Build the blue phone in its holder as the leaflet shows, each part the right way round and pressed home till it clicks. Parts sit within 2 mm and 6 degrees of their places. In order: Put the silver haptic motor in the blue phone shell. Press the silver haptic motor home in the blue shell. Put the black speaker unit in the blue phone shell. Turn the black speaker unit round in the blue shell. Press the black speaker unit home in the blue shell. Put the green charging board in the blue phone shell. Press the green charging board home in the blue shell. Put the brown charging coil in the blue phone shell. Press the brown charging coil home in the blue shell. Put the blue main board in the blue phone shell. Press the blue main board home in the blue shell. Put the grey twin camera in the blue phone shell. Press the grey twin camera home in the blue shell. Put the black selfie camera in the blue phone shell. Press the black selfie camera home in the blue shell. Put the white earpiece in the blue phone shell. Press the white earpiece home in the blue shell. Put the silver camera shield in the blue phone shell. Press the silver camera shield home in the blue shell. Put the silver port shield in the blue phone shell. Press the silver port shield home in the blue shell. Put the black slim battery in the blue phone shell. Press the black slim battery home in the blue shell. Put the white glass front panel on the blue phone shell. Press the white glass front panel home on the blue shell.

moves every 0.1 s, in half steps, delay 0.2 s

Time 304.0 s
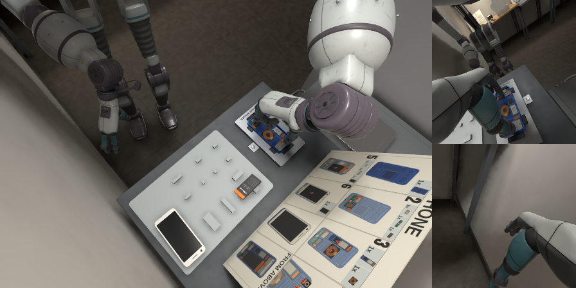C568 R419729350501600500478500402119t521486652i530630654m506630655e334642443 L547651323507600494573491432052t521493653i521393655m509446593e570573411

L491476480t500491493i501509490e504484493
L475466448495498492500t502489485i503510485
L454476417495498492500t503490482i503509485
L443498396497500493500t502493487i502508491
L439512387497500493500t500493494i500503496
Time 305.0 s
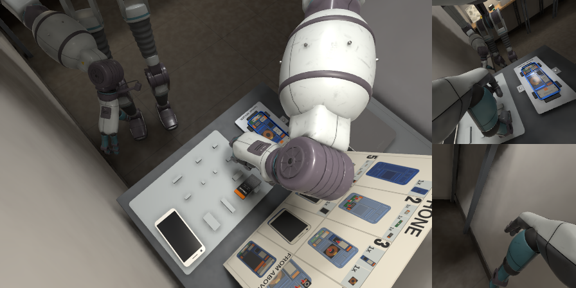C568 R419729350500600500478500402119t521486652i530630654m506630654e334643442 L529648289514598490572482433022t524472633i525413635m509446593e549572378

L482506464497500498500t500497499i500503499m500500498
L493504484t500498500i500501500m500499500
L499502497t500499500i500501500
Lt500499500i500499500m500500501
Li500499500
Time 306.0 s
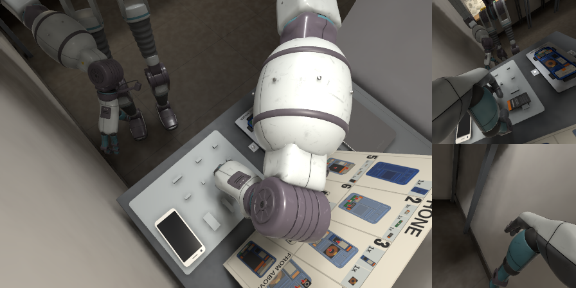C568 R419729350501600500478500402119t521486652i530630654m506630654e334643442 L523649278516598488572480434018t524469633i525415635m509446593e542572370

L507538511507500492500
L506532506506502494500
L502526504
L501520503
L499512502
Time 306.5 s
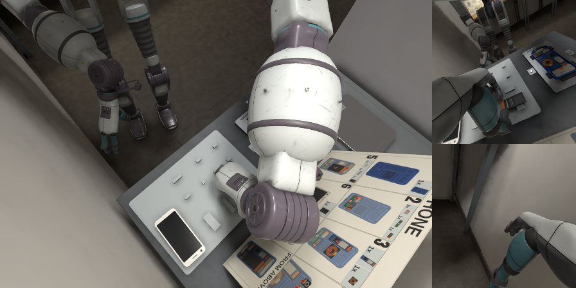C568 R419729350501600500478500402119t521486652i530630654m506630655e334643442 L525657280520598492571480432018t524469633i525415635m509446593e539575369

L500508500
hold
hold
Lt500499500i500501500
Lt500495500i500504500
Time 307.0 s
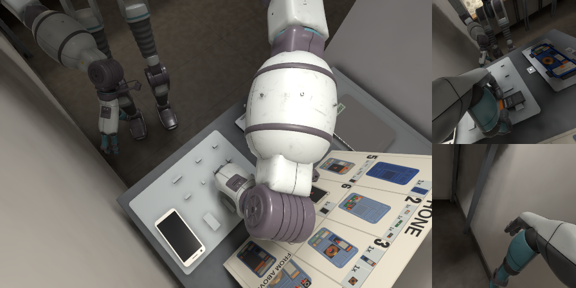C568 R419729350501600500478500402119t521486652i530630654m506630654e334643442 L525658280520598492571480433018t524469633i526415635m509446593e538575369

Li500504501
Li501504501
Lt500501500i500501500
Lt500497498i501505498m500500497
Lt501492497i501509496m500501496
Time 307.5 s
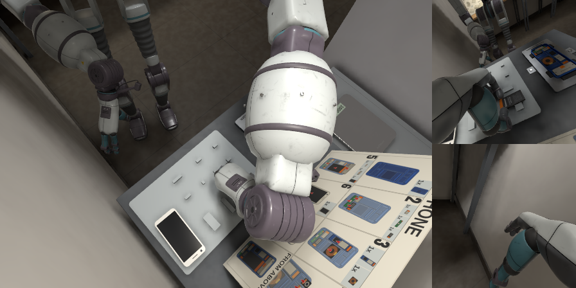C568 R419729350501600500478500402119t521486652i530630654m506630654e334643442 L524658280520598492571480433013t524466633i526418635m509446593e538575369

Lt501491496i502509496m500500496
Lt501490497i502511496m500500496
Lm500500496
Lm500500496
Lm500500496
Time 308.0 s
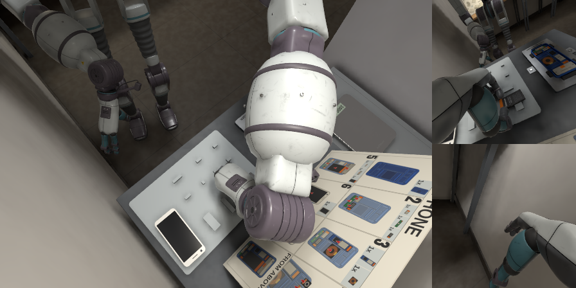C568 R419729350501600500478500402119t521486652i530630654m506630654e334643442 L524659280520598492571480433012t525465633i526418635m509446586e538575369

Lm500500496
hold
L503500499m500499497
L503496499e504490500
L503486499
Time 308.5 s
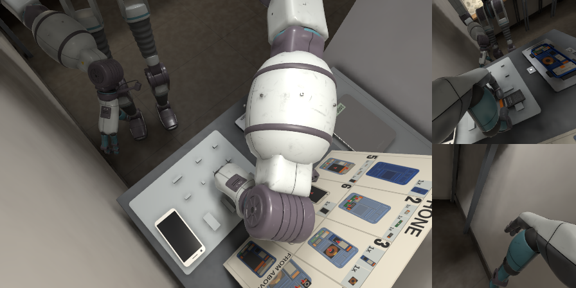C568 R419729350501600500478500402119t521486652i530630654m506630654e334643442 L524658280520598492571480433012t525465633i526418635m509446581e538575369

L502472501500498500500
L506466510502486501500
L516466524502468504500
L530476536505452508500
L536488545506442510500
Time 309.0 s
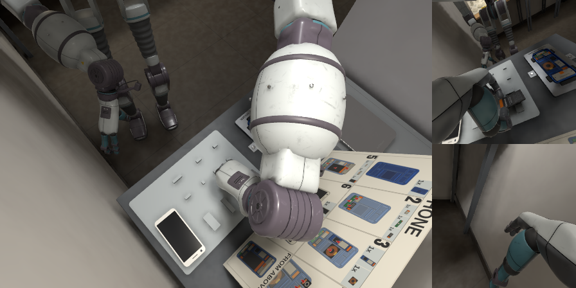C568 R419729350501600500478500402119t521486652i530630654m506630654e334643442 L526652282521598495577480440013t525465633i526418636m509445579e543573372

L538498549506436510500e562516576
L539502551504434512500e564516587
L539502551502434513500e564516596
L538502553500434512500e560516606
L540502554499434513500e559516612
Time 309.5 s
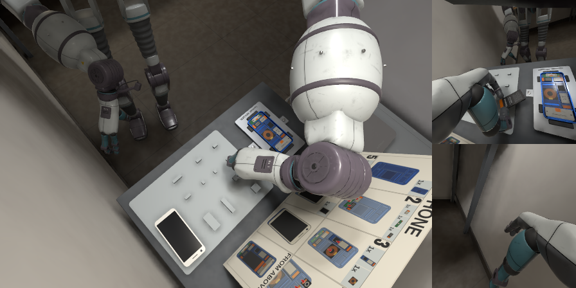C568 R419729350501600500478500402119t521486652i530630654m506630654e334643442 L535651294512599507599489488013t525465633i526418636m509445579e558576391

L540502554497434512500e556512617
L540504554497436512500e552508624
L539502556496436511500e547502628
L535506554494438510500e540498624
L534506548494442510500e533494616
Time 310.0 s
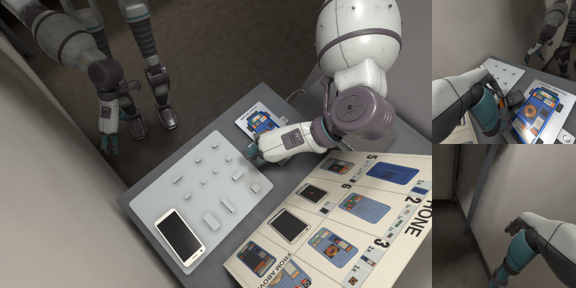C568 R419729350501600500478500402119t521486652i530630654m506630654e334643442 L544651307498600509591498542013t525465633i526418636m509445579e571578419

L527508540493454508500
L519510530494466506500
L510506518495478504500
hold
hold
